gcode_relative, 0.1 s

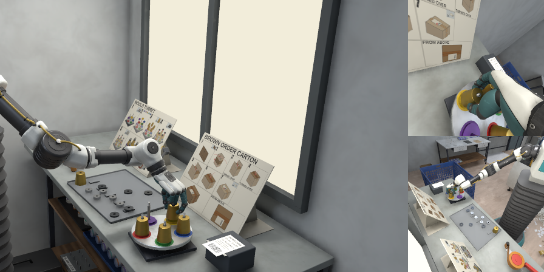R 360 -709 104, 0 1 -100, 9 -100 -1, 33, tips 16 22 124, 22 71 126, 5 70 125, -10 43 55, -22 42 51. Base. Camera -802 -1439 827, 84 45 -31, 49 -87 7

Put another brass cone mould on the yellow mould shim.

G91 G1 X0.0 Y0.1 Z-1.6 A0.0 B0.0 C0.0 S18.3
